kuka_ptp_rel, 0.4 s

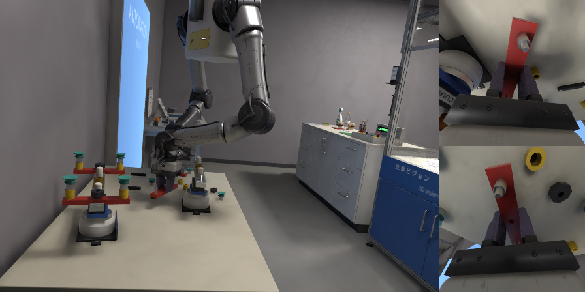R joints -26 19 -40 100 -3 -68 -85, 111 -133 44, 0 0 -100, 76 65 0, 25. L joints -7 26 -46 98 13 -74 -91, 236 162 62, 1 0 -100, 67 -74 0, 25. Torso joints 693. Base. Camera 599 1258 439, -45 -87 -18, -89 44 10

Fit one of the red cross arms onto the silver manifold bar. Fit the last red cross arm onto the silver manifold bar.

R: PTP_REL {A1 0.18, A2 -4.14, A3 -7.92, A4 7.69, A5 -6.24, A6 -11.47, A7 -5.35}
R: GRIP(0.3)
L: PTP_REL {A1 -7.43, A2 -1.71, A3 11.86, A4 17.60, A5 -1.79, A6 -15.01, A7 20.94}
L: GRIP(0.4)
